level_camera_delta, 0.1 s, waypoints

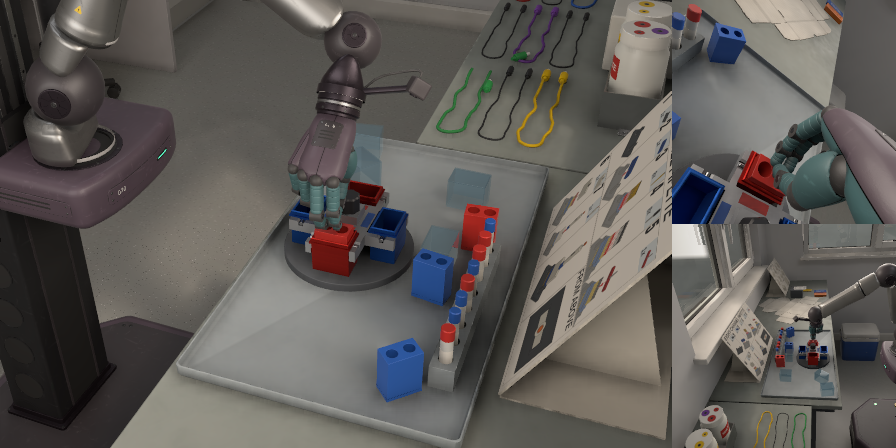R -8 676 967, 0 100 0, -36 0 -93, 0, tips 16 46 120, 23 56 123, 6 56 122, -10 42 59, -22 41 54. Base. Camera 778, 0 58 82, 100 1 0

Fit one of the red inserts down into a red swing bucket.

R499500500499500499516t499486505i501507502m500506503r500499504l500499503 B500501500
